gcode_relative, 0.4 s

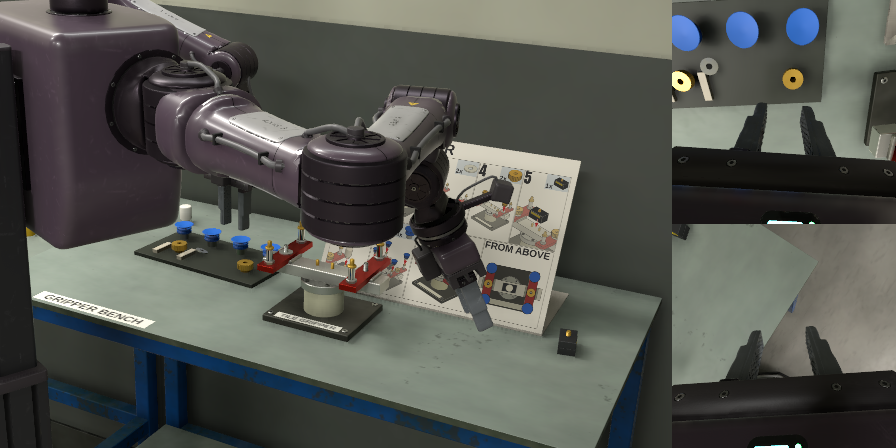R 388 -405 183, 37 -21 -91, -49 -87 0, 44. L 437 221 110, 0 0 -100, 20 -98 0, 35. Base. Camera -486 -1145 714, 61 71 -35, 77 -64 3

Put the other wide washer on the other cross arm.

T1 G91 G1 X0.2 Y0.5 Z0.1
T2 G91 G1 X2.0 Y80.7 Z-26.6 A-0.1 B0.0 C-5.4 S34.5
